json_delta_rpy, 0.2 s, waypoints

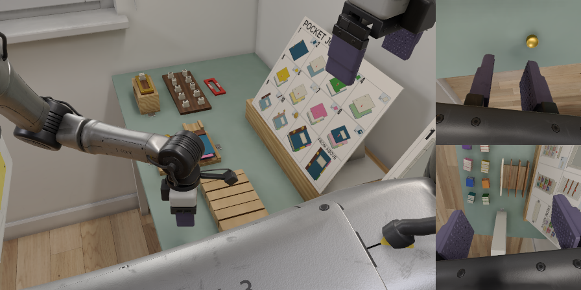R 544 33 543, -2 13 -99, 95 30 2, 94. L 344 263 82, 0 0 -100, -29 -96 0, 33. Base. Camera 232 -346 768, 23 75 -62, 96 -30 0

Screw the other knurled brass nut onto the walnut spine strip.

{"right": {"position": {"x": 0.0, "y": -0.1, "z": -0.1}}, "left": {"position": {"x": -2.3, "y": -27.6, "z": -21.0}, "rotation": {"roll": 0.0, "pitch": 0.0, "yaw": 17.5}}, "base": {"forward": 0.0, "left": -0.1, "turn_left": 0.0}}
